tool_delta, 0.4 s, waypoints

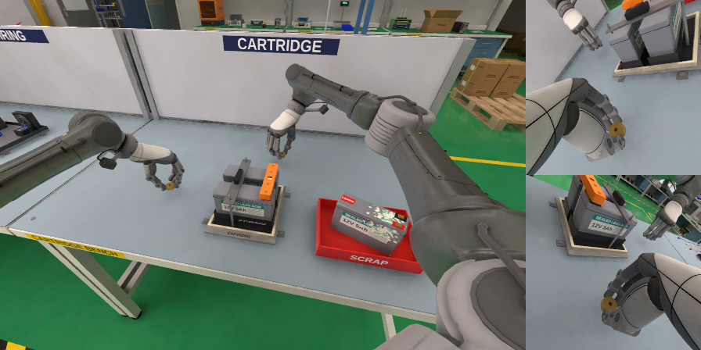R 68 437 659, 0 100 0, -83 0 -56, 15, tips 16 35 133, 26 68 136, 6 65 134, -11 61 132. L -279 437 488, 0 100 0, -84 0 -55, 16, tips 16 -34 133, 25 -68 135, 7 -66 135, -11 -62 132. Base. Head -24 39. Camera 483, 0 63 77, 100 0 0

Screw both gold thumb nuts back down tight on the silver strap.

R501504496500500500485t501522492i497483494m500494498r500500500 L503499497500500499485t497479493i498514495m500507498r500499500 B500500500 E501500
